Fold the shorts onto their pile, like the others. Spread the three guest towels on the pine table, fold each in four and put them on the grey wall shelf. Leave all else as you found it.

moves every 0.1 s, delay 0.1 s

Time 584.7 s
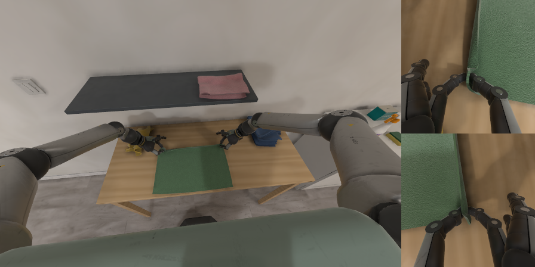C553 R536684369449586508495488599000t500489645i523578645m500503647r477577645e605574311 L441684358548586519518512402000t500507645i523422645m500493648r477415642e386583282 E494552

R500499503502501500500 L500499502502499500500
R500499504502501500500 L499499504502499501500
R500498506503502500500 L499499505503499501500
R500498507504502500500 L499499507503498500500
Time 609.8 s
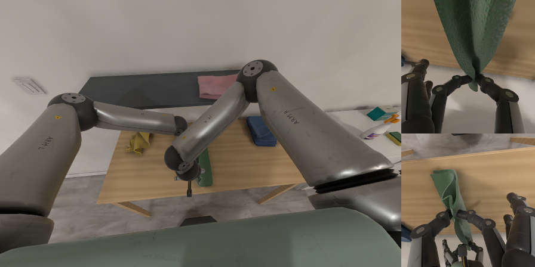C553 R491659310500595532401503490002t500466644i523577645m500485637r477578645e537547323 L493659364511579561401515500004t500522644i523422645m500500640r477422645e421561309 E494552

R482516497e483512495 L482517497498503496500
R482516497499500500500 L482516497498503496500
R482516497499500499500 L481516497498502496500
R481516497e488522494 L482516498498502496500m500524485
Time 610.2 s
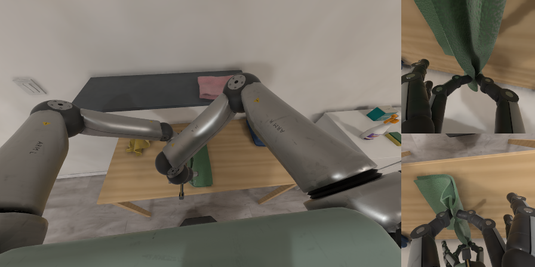C553 R482667309500595530401504490002t500466644i523577645m500485637r477578645e529553320 L485667363518580558402520503004t500522644i523422645m500500641r477422645e411563305 E494552

R482516497e492527494 L482516498497502496500e482514489
R483517497500500500500e491525493 L481517497497502497500e482515488
R483517497e491524492 L482517497498502496500e483512488
R483517497500500500500e493525491 L483516497498503496500e485515488
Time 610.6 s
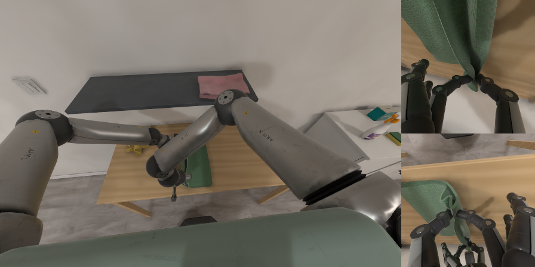C553 R474674308502595530401505490002t500466644i523577645m500485637r477578645e524563317 L477674363524581554404526505004t500522644i523422645m500500641r477422645e403567300 E494552

R485515498e493521492 L485515498499502497500e487516487
R487512498e494519492 L487513498499502497500e490513489
R491509498e498517494 L490509498499501497500
R494506498e500513496 L494505499
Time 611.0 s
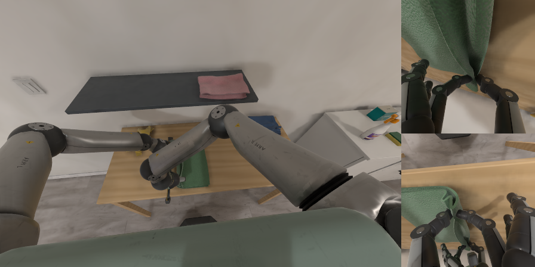C553 R467681307502596530401505490002t500466644i523577645m500485637r477578645e521573313 L470682362530580551405531508004t500522644i523422645m500500641r477422645e397573295 E494552

R498503499 L497503499
L500500499500501500500m500525484
hold
hold
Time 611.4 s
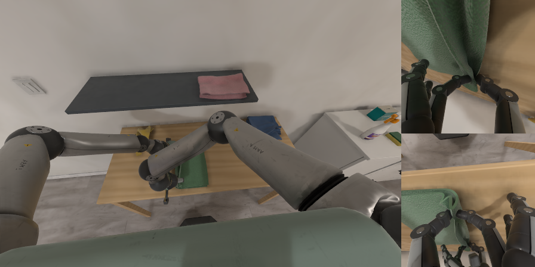C553 R465683307502595530401505490002t500466644i523577645m500485637r477578645e520576312 L468683362532580550406533508004t500522644i523422645m500500641r477422645e396574294 E494552

hold
hold
hold
L502499499
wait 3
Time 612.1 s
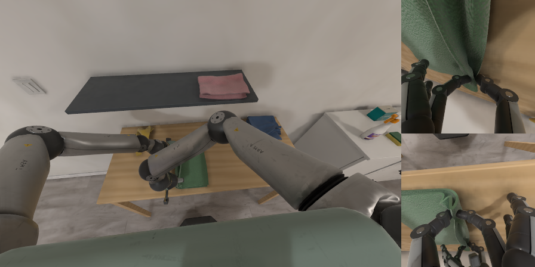C553 R465683307501595530401505490002t500466644i523577645m500485637r477578645e521576312 L468683362532580550406533508004t500522644i523422645m500500641r477422645e396574294 E494552

Rt500521494i500503499m500488491r500502499 Lt500479491i500498499m500520488r500498499
Rt500511498i500509496m500512504r500512494 Lt500494497i500488494m500499499r500488494
Rt500499500i500517491m500542510r500520488 Lt500511500i500481488m500472505r500480488
Rt500494501i500520488m500547510r500518488 Lt500518501i500484490m500463505
Rt500491501i500516489m500545505r500513491 Lt500520501i500488491m500462504r500488491
Rt500493501i500510492m500524501r500508493 Lt500513501i500491493m500480501r500491493
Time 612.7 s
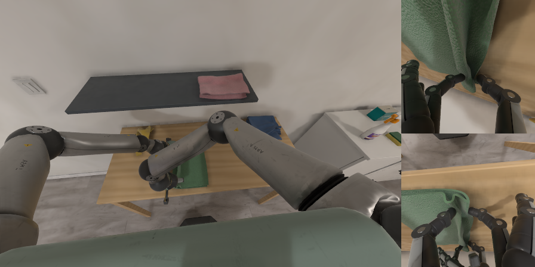C553 R465683307502595530401505490031t500467644i523592637m500515646r477594636e521576312 L468683362532580550406533508030t500528644i523407636m500480645r477406636e396574294 E494552

Rt500497500m500510499r500505496 Lt500506500m500493500
Ri500504496 Lt500501500m500501500
R500499499
R499498499 L499498499i500499499
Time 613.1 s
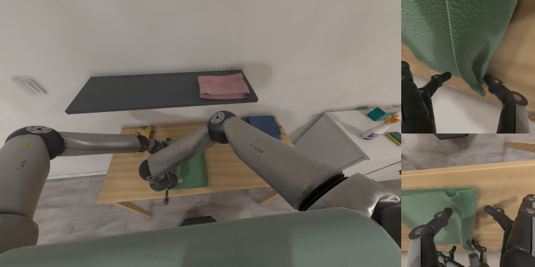C553 R465683307502595530401505490060t500461645i523599632m500538647r477602630e521576312 L468683362532580550406533508062t500540645i523399630m500461647r477398630e396574294 E494552

R498497499 L496497499
R497495499 L494496499500500499500
R496494498 L493495498
R495494498 L492495498500501499500
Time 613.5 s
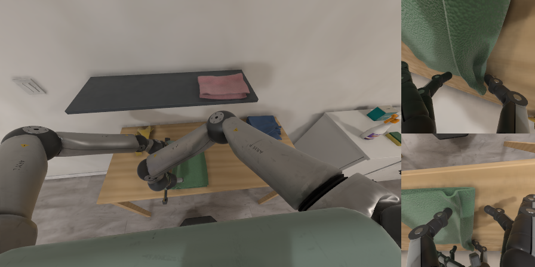C553 R464683307502595530401505490060t500460645i523600632m500538646r477603629e520576311 L466683361532580550406533509060t500540645i523398629m500462647r477398629e394574293 E494552

R495494499 L492495498500501499500
R496494499 L492495499
R497495498 L495496499500500499500
R498496499 L497497499
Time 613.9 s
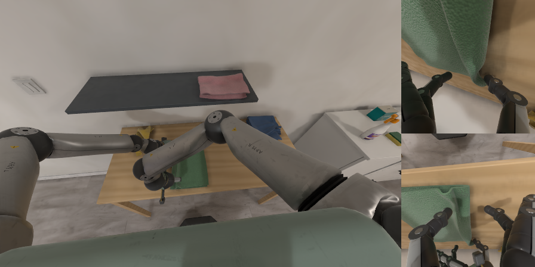C553 R461680306502595530401505490060t500460645i523600632m500538646r477603629e518575311 L462681361534580550407535509060t500540645i523397629m500462647r477398629e391572291 E494552

R499497499 L498498499
L499498499
hold
hold
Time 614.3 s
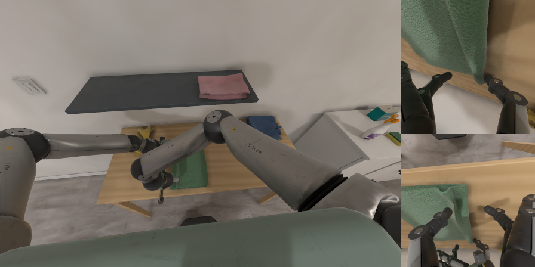C553 R460679306502595530401505490060t500460645i523600632m500538646r477603629e518574311 L461680361535579550407535509060t500540645i523397629m500462647r477398629e390572290 E494552

hold
hold
hold
hold
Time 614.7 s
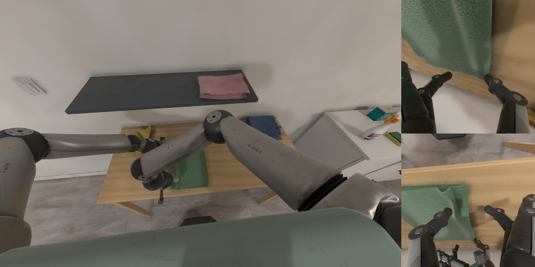C553 R460679306502595530401505490060t500460645i523600632m500538646r477603629e517574311 L461680361535579550407535509060t500540645i523397629m500462647r477398629e390572290 E494552

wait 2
R504496500499502500500t500498500m500502500 L501495498499499500500t500502500m500498500
R508491502498505500500t500494500m500506500 L500490497498497500500t500506500m500494500
R514487504496507501500t500493500m500507500 L499486496497494500500t500507500m500493500
R518486504495509502500 L499485494495492500500
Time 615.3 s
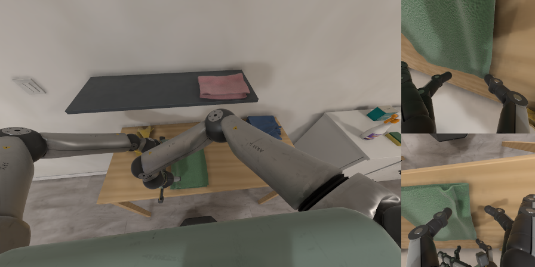C553 R462677307503596528400505493063t500459645i523600632m500540646r477603629e519573312 L461678360534580549407536507063t500541645i523397629m500460647r477398629e389571289 E494552

R522488506495511503500e523488514 L500487493494490500500e500490503
R524492507494513503500e525485515 L500490492493488499500e502492504
R525495507494513504500e530491514 L501494489492487498500
R525496507494513505500e537498513 L501495489492487498500
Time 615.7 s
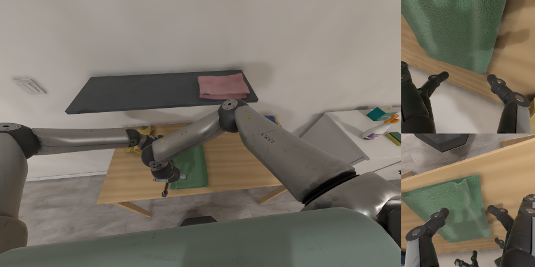C553 R471673309503598520400501510073t500454645i523600632m500545646r477603629e529569318 L460673357528584547408537489073t500546645i523397629m500455647r477398629e388567290 E494552

R526496508494513505500e539500511 L502495488492487497500
R526497507494513505500 L502496488492486497500
R525497507494513505500 L502496488492486498500
R524498508494513505500 L502497487492487498500
